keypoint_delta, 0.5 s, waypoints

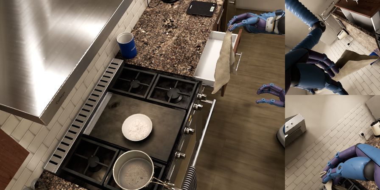R 266 850 969, -95 10 -28, -29 0 96, 0, tips 14 38 144, 23 52 142, 6 54 143, -11 46 138. L 384 1124 763, -95 0 30, -30 0 -95, 43, tips 14 -12 144, 23 -70 142, 6 -71 142, -11 -72 137. Camera 2310, -14 79 60, 99 17 0

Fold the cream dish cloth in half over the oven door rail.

R499500500500500501500500501t503524496i498487494m500491496r500501500 L499499501t500499500i500500500m500501500r500501500
